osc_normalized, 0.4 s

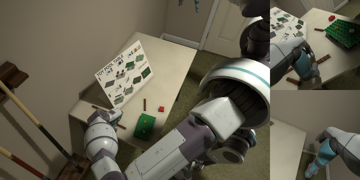R 604 -573 1112, 0 0 -100, 100 0 0, 119, tips 21 -14 152, 30 130 154, 6 130 155. L 509 326 764, 1 0 -100, -21 98 0, 11, tips 24 -36 133, 26 -80 135, 9 -54 93. Camera 47 690 1866, 39 -46 -80, -77 -64 0

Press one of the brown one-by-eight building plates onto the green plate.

[0.002, 0.001, 0.000, 0.000, 0.000, 0.000, -1.00, 0.000, 0.000, 0.000, 0.000, 0.000, 0.000, 0.000, 0.000, 0.000, -0.026, -0.012, -0.041, 0.008, -0.009, 0.014, 0.82, 0.000, 0.000, 0.000, 0.000, 0.000, 0.000, 0.000, 0.000, 0.000]
